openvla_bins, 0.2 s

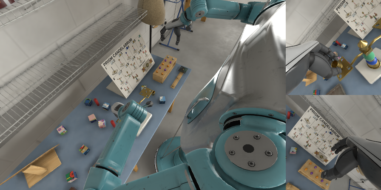R 155 -312 824, 3 56 83, -86 -42 31, 72, tips 15 3 124, 24 90 125, 6 90 125. L -95 105 685, 3 56 83, 77 52 -38, 17, tips 16 -29 124, 24 -62 125, 4 -60 125. Base. Camera 875, -3 -56 -83

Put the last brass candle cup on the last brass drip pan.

128 128 128 128 128 128 192 128 128 128 128 128 128 128 128 128 128 128 128 129 150 160 6 128 128 128 128 128 128 128 128 128 128 128 128
